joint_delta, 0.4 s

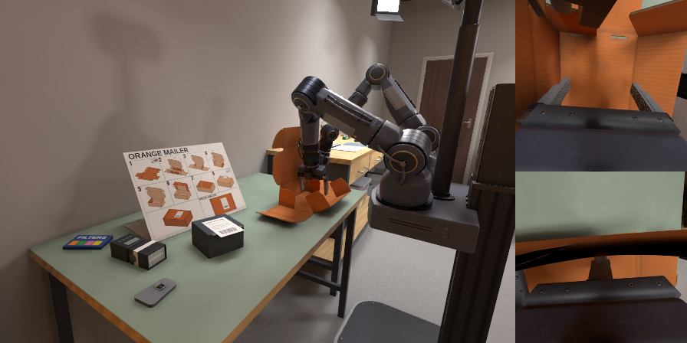R joints -13 40 -5 109 -47 24 48, 496 -142 94, 27 1 -96, 1 -100 -1, 0. L joints 0 60 29 99 -49 36 -32, 445 -38 54, -1 -32 -95, -100 2 0, 110. Torso joints 507. Base. Camera -46 1089 415, 57 -79 -23, -81 -59 2

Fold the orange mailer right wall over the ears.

R496513489498491487510500 L485377479614486567566500 B500500500
